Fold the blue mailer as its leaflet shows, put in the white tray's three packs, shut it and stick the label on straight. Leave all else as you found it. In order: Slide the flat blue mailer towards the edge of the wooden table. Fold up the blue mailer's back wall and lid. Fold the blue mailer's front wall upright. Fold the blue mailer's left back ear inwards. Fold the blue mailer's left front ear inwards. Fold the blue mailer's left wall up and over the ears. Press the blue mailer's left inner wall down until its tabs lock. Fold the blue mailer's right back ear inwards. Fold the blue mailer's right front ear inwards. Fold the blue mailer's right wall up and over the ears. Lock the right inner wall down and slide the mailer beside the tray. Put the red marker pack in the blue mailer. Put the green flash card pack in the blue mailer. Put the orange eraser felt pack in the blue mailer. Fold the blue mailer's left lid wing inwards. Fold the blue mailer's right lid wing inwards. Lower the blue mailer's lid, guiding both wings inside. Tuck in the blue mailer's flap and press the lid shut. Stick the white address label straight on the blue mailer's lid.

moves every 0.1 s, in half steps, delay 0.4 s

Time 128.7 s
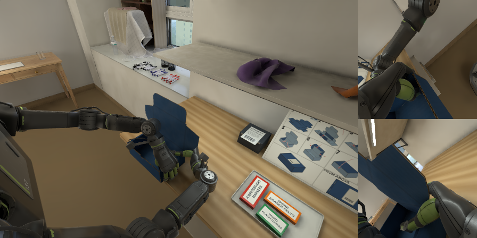C538 R498644384413509549549502587096t526490623i521606624m504606625r487607621l472604602e477630285 L485658352499600501440499580006t515463624i521442625m504443623r487439621l472443609e401614392

Rt488502500
hold
hold
Rt483503500
Rt487502501
Rt484503500
Rt488502501
hold
Rt484503500
Rt488504501
Rt488503500
hold
hold
hold
Rt483503500
Rt487502501
Rt483502500
Rt487502501
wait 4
Rt487503500
Rt487503500
hold
Rt487503501
Rt486503501
hold
Rt484504501
Rt484504500
hold
Rt485503500
Rt487503500
R494514497 Lt504488496i500507497m500503499
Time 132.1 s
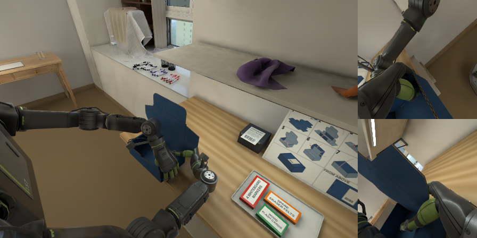C538 R498644384413509549549502587096t526489623i521606624m504606625r487607621l472604602e477630285 L485658352499600501440499580006t515463624i521442625m504443623r487439621l472443609e401614392

R496496496t487503500 Lt505478491i499512495m500505497r500502500
R500478492t488508502i500494501m500493500r500492500l500495503 Lt505475489i499514494m500506497
R516468476t493506502i500488501m500488500r500488500l500491505 Lt504475489i499515494m501507497r500502499l500501500
R536466454t498503501i500486501m500488500r500488500l500492504e523486472 Lr501502499
R556474432t501500500i500488500m500488500r500488500l500491504
R568486416t501504500i500500501m500501500r500496500l500496502 L496498499r500501500
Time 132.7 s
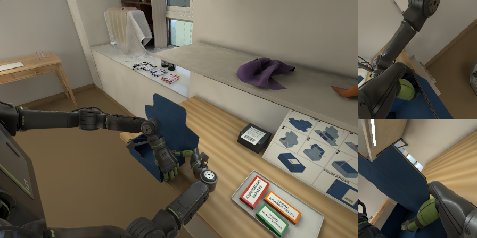C538 R498644384413509549549502587096t522492623i521606624m504606625r487607621l472604602e478630285 L485658352499600501440499580005t515462623i521442625m504444623r487440621l472443609e401614392

R572490411501498499500t501517501i500496501m500499500r500497500l500497501 L494490500
R569490411501496490500t500509500i500497500m500496500r500498500l500497501 L492482506500502500500
R560486409498490469500t500505501m500495500 L487482526500506500500
R549484407496482451500t501515499i500490499m500491499 L480490544500510500500
R542482409495478439500t500499500i500502500m500499500 L477494549500510500500t504475489i499516494m500509496r500501500l500501500
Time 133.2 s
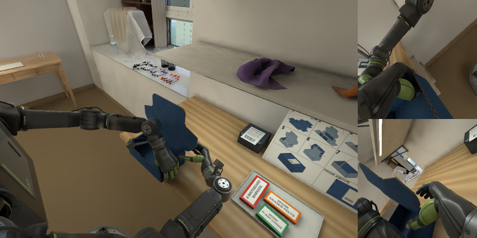C538 R510638370413507549549500587078t515498625i521590626m504591625r487590622l472593608e483627277 L485658352499600501440498580004t516461623i521442625m505444623r488443620l472444609e401614392

R536482412494478435500t500510499i500497500m500497500 L480496544500510500500
R533482412495478434500t499491499i500505499m500502500 L487498526
R531484412495476434500i500502499
R530488419496474435500e516464455
R525494431497470438500
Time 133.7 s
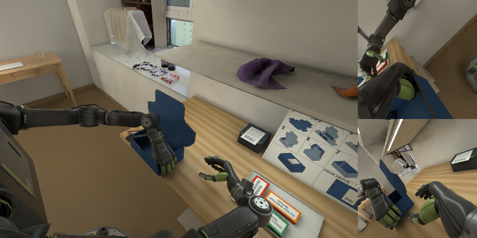C538 R527636345415536539537487592053t516516625i521582626m504585625r487588622l473588610e493614271 L481656360499600501445498583004t516461623i521442625m505444623r488443620l472444609e398612396

R519504452498464442500
R511512472500458443500
R507520490501454448500
R503524500502452450500
R500528506500450452500
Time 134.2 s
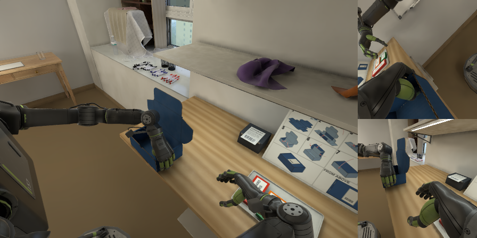C538 R538635322446582520503478598065t515507624i521587625m504587625r487588622l473588610e498605258 L480656363499600501447498585004t516462624i520442625m504444623r488444620l472445609e397612397

R499528507500452455500
R498522509501460463500
R497516506501472474500
R497508503501486487500
Lt503475488r500501500
